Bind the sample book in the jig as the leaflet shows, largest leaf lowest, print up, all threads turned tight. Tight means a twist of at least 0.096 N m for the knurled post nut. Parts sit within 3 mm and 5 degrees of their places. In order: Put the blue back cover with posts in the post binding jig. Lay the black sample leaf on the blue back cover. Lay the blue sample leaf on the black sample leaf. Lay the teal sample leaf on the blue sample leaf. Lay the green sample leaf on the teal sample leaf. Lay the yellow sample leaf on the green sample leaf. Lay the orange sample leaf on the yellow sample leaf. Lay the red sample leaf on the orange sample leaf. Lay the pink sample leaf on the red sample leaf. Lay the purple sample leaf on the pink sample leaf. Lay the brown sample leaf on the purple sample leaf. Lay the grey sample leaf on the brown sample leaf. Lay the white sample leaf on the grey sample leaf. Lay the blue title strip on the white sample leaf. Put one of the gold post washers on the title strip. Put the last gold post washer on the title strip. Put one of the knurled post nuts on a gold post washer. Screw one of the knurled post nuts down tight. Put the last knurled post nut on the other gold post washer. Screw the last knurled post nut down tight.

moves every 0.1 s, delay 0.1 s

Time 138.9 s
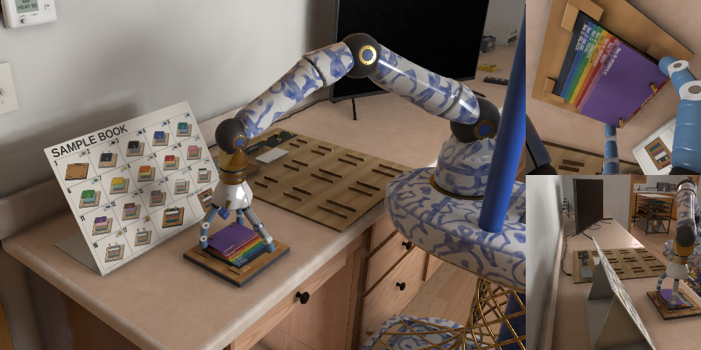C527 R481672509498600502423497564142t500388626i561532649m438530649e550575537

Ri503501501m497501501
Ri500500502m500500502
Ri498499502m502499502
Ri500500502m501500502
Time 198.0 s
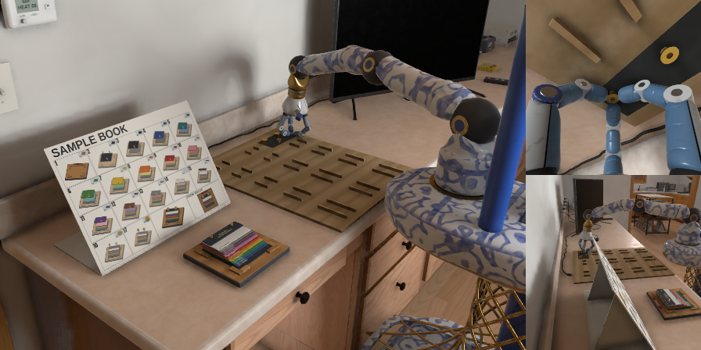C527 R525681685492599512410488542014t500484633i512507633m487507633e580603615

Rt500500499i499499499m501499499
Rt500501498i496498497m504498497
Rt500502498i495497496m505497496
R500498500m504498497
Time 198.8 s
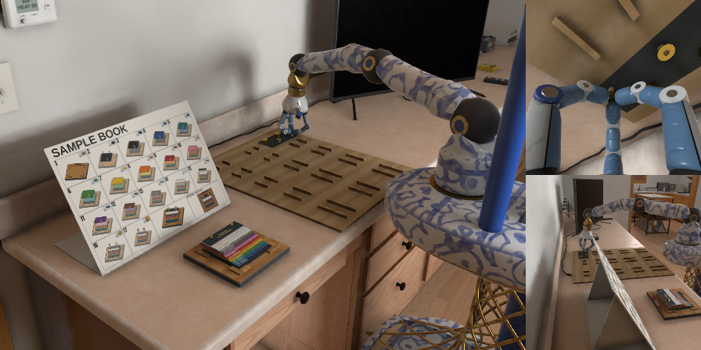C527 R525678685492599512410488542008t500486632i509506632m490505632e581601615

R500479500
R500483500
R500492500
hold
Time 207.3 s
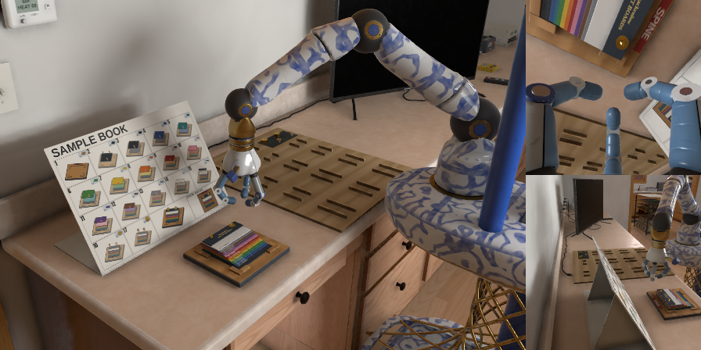C527 R487664537499600501428499569029t500477633i519511633m481511633e558564552

R522499550501505500500e518486524
R520500551501505500500
R519501551501505500500
R517502552500505500500
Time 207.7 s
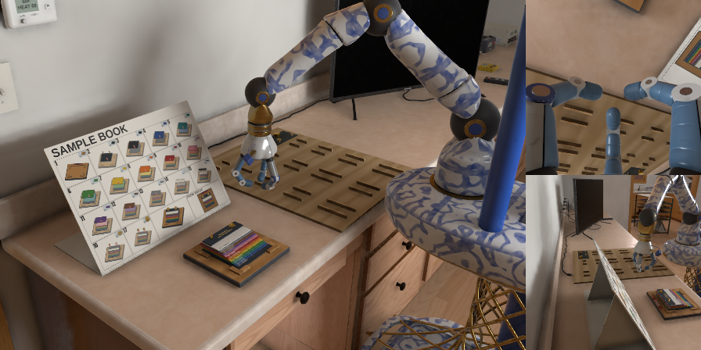C527 R497664559498600501433497574029t500477633i519511633m481511633e566557562

R513502553500505500500
R511502554501505500500
R509503553501505500500
R507503554501505501500
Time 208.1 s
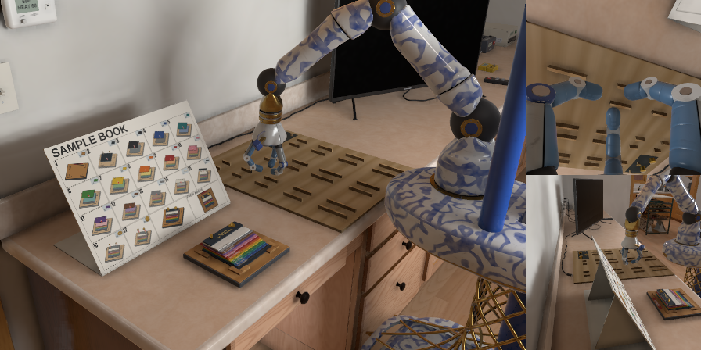C527 R503665582497600502439497579029t500477633i519511633m481511633e571556572

R506503555501505501500
R506503555501505500500
R506503555501505500500
R507504556501505501500
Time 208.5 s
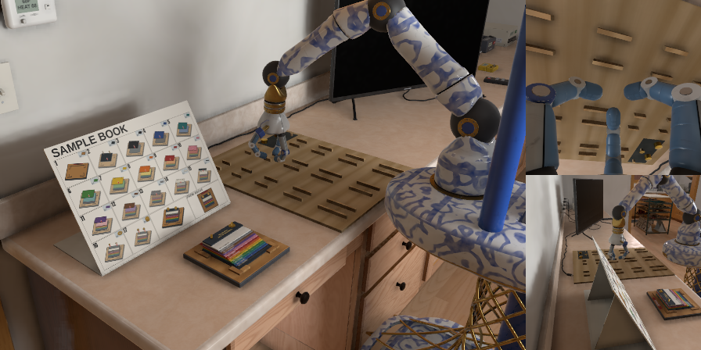C527 R506666605497600503445496584029t500477633i519511633m481511633e572560581

R507504555501505501500
R506503555501505501500e504519526
R505503554501505501500e504522525
R506503554501505501500
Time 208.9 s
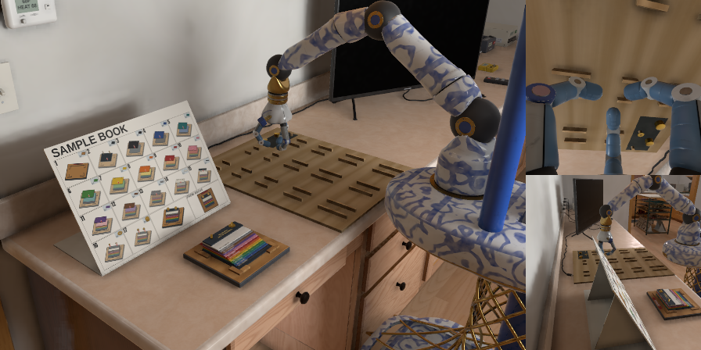C527 R509668630497600503452495587029t500477633i519511633m481511633e574568592

R506504555501505501500
R506504554501505501500
R506503550501505501500
R505503544502505501500
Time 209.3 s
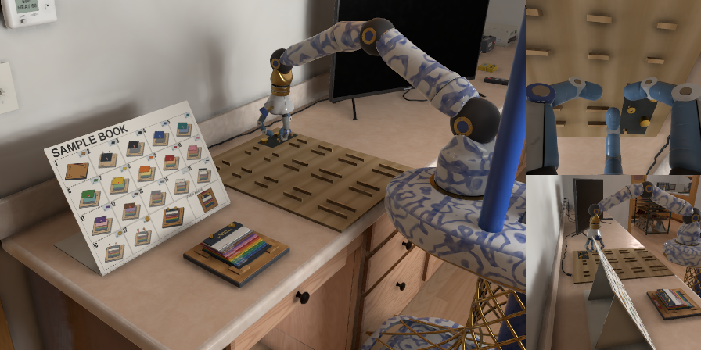C527 R512670654496600504459495591029t500477633i519511633m481511633e574581603

R504503535502506501500
R502502525501505501500
R501501513
R500500504501501500500
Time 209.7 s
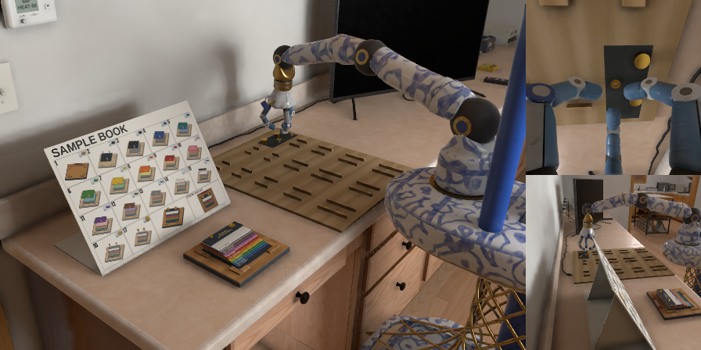C527 R514671670495600505466494594029t500477633i519511633m481511633e573597609

hold
hold
R499510500
R499520500
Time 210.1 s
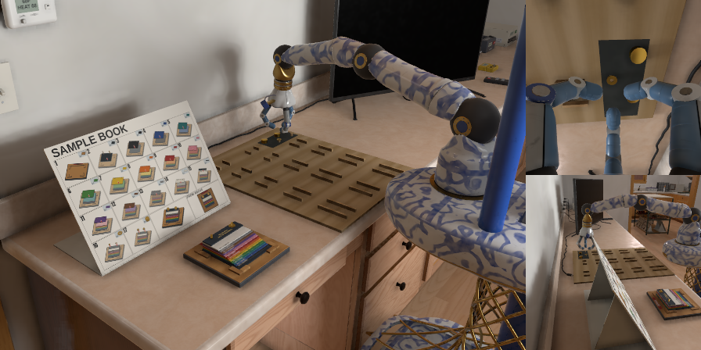C527 R514671670495600506467493594029t500477633i519511633m481511633e572598608

R499522500
R500517500
R500512500
R500508500
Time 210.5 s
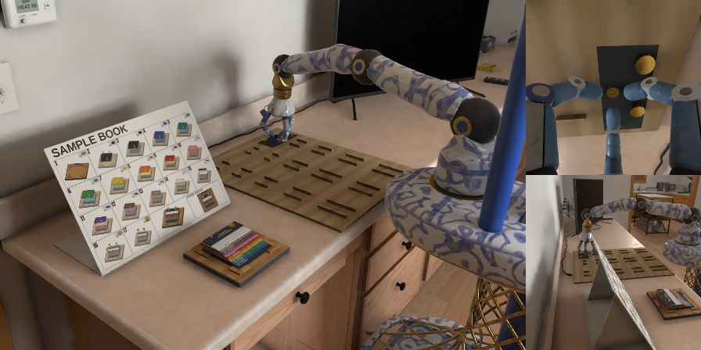C527 R514679670495600506467493594029t500477633i519511633m481511633e572601609

R500504500
hold
hold
hold
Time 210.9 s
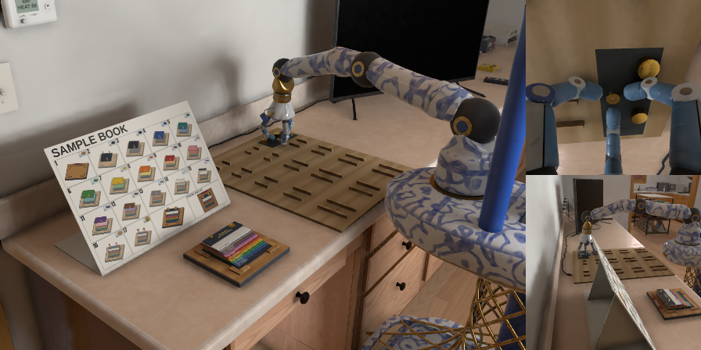C527 R513681670495600506467493594029t500477633i519511633m481511633e571603609

Rt500506500i496498500m504498500
hold
Rt500505500i496498500m504497500
Rt500504500i496497500m504497500
Rt500503500i496497500m504497500
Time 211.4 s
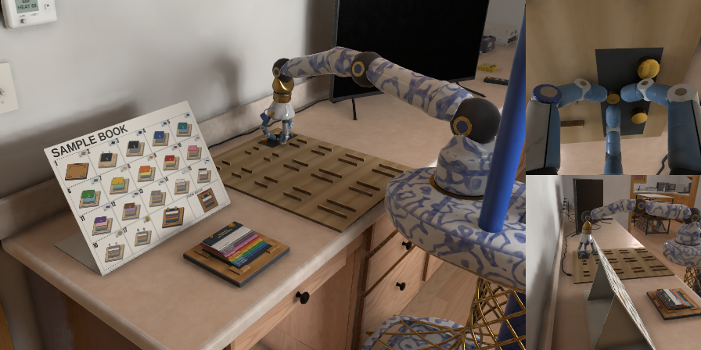C527 R513681670495600506467493594018t500484633i515509633m485508633e572603609

Rt500504500i496497500m505498500
Rt500504500i495498500m505498500
Rt500504500i498499500m502499500
Rt500500499i497499498m502499498
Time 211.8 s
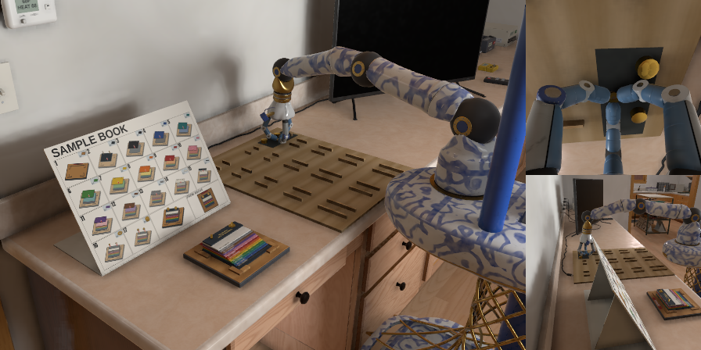C527 R513681670495600506467493594011t500487633i512507633m489507633e572603609

Rt500502497i495497495m505497495
R500499500i496497496m505497496
R500495500i496498497m504498498
R500489500m504499498
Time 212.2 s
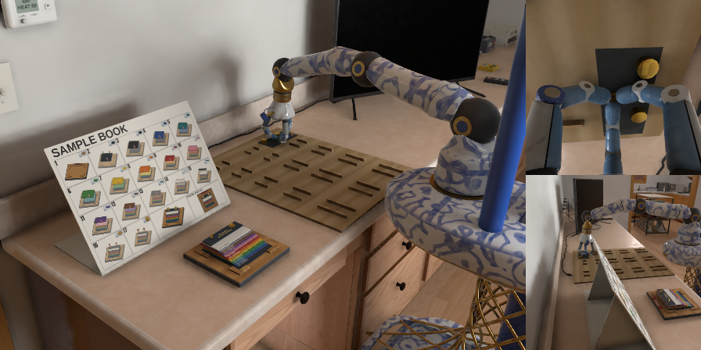C527 R513680670495600506467493594009t500488632i511506632m489505632e572602609

R500483500
R500479500
R500478500
R501483500
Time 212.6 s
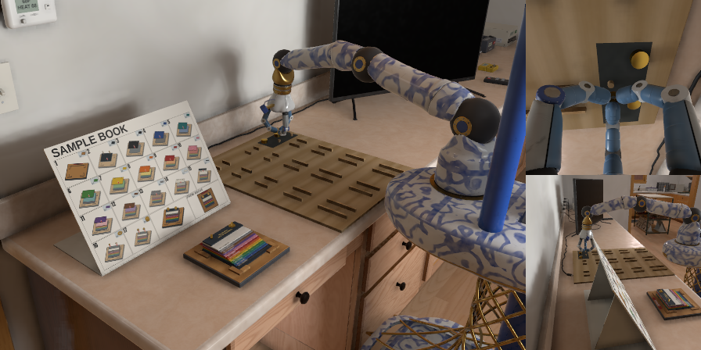C527 R513673670495600506467493594009t500488632i511506632m489505632e572599609

hold
R500498500
hold
hold
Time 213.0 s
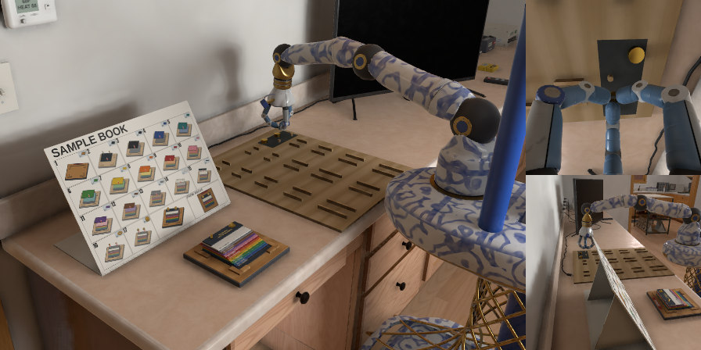C527 R513670671495600506467493594009t500488632i511506632m489505632e572597608

R499500486500498500500
R497499472500495500500
R496496459500495499500
R495496450499495499500
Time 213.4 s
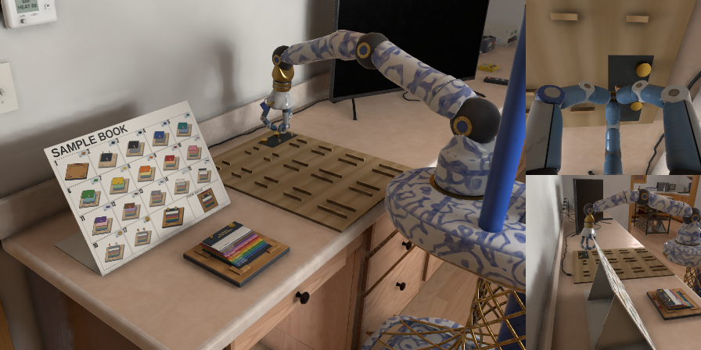C527 R512670660495600506462493592009t500488632i511506632m489505632e573584604

R495496446499495499500
R495496445499495499500e504468480
R494497444499494499500
R495497445498494499500
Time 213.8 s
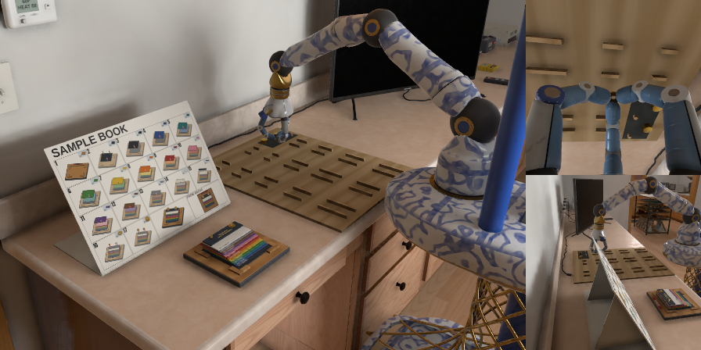C527 R510668639496600506456493589009t500488632i511506632m489505632e574572597

R494496444498495499500
R494496444499495499500
R494497445499495499500
R495497445499495499500
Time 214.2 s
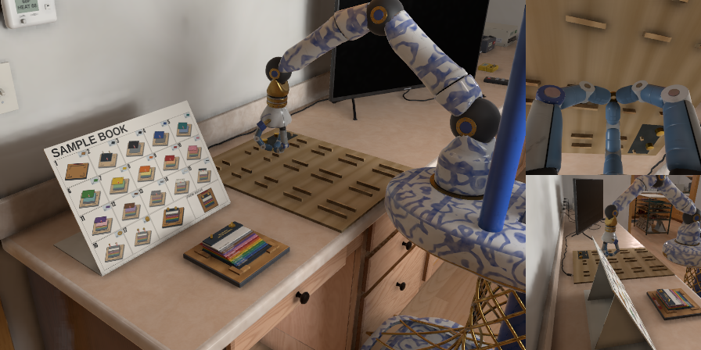C527 R507667615496600504448494585009t500488632i511506632m489506632e574563587

R495497446499495499500
R494497446499495499500
R493497445498495499500
R493497445498495499500
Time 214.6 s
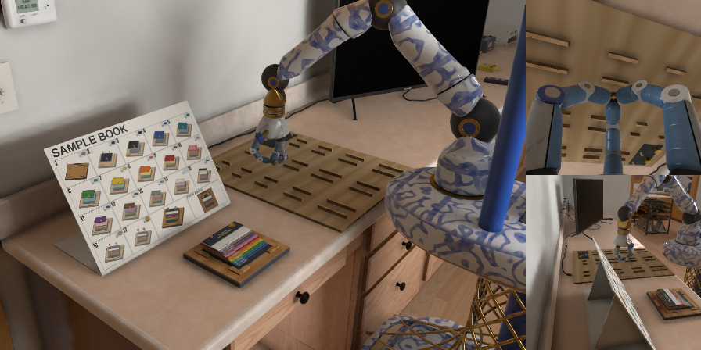C527 R505666591497600503442495581009t500488632i511506632m489506632e572557576

R491497445499495499500
R488498446500495499500
R485499447499494499500
R483499449499495500500
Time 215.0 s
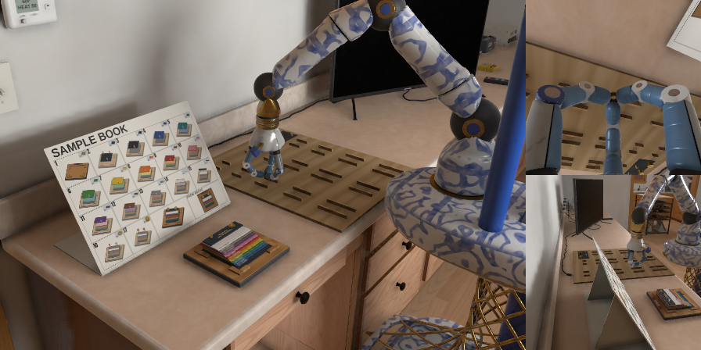C527 R499665564498600502435497576009t500488632i511506632m490506632e567556564

R479498450499495500500e485511483
R476499451499495499500
R474500452499495499500
R473500451499495500500
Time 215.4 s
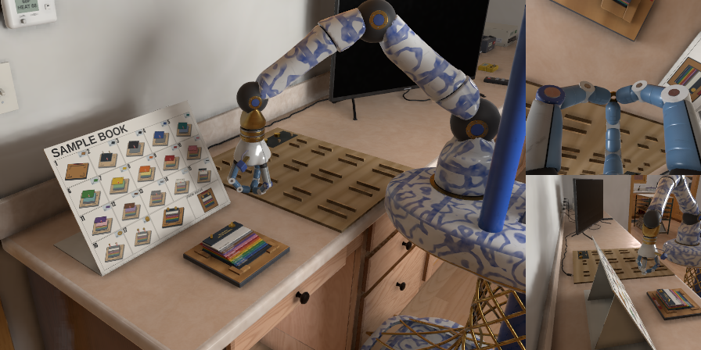C527 R490665545500600501430499572009t500488632i511506632m490506632e561560558

R473500453499495501500
R472501452500495500500
R472502453500495500500
R473504453
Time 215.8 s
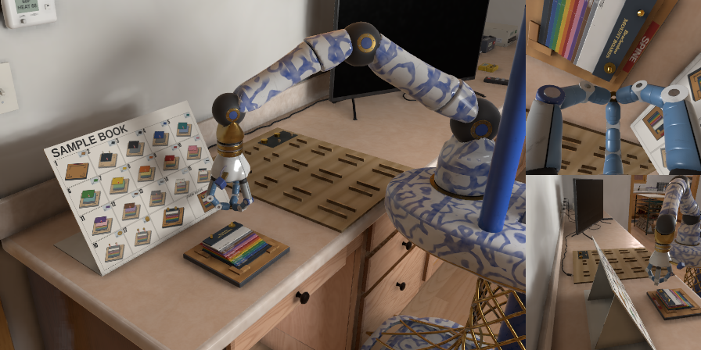C527 R478665524501600501425500566009t500488632i511506632m490506632e552571547

R478507461499498501500
R484509472
R490509483
R495508492500500501500
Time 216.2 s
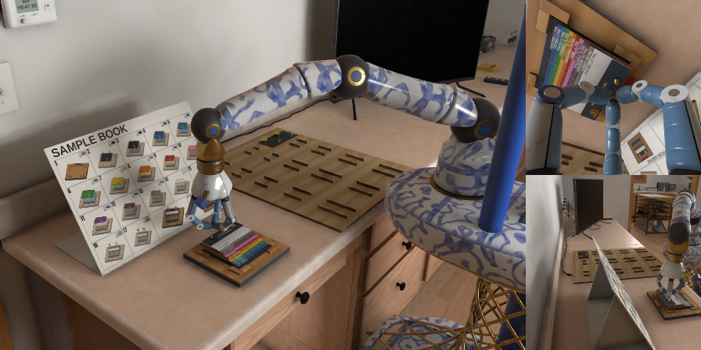C527 R470668509501600500423501564009t500488632i511506632m490506632e545586535

R498505498
hold
hold
hold
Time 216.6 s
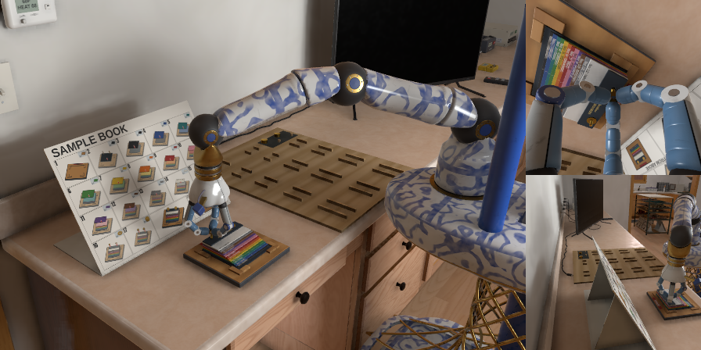C527 R469670508500600500423500564009t500488632i511506632m490506632e544590533

R500502500
R500504500
R500504500
R500503500t500501499i496497497
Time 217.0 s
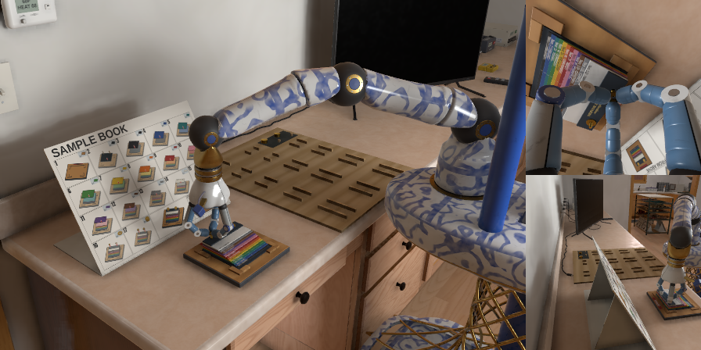C527 R469671508500600500423500564009t500488632i511506632m490506632e544590533

R500503500
R500503500
hold
hold
